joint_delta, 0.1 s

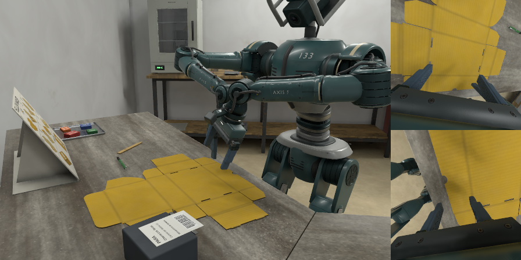R joints 96 23 -109 113 85 -73 6, 380 -51 59, 7 -1 -100, 99 -11 7, 60. L joints 92 34 -97 100 92 -61 57, 488 50 118, 14 -36 -92, -16 -93 34, 102. Torso joints 458. Base. Camera 1037 750 466, -54 -79 -30, -82 57 -1

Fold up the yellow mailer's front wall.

L504491488497484489514508 B500500500
